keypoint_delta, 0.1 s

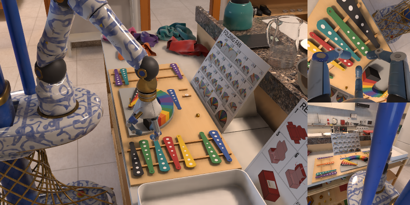R -31 696 926, -1 100 2, -52 -2 85, 40, tips 0 -28 132, 24 14 132, -24 14 132. Base. Camera 1573, -1 52 85, 100 2 0

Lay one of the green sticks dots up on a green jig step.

R502523462511499496496502497i500500500m500500500 B500500500
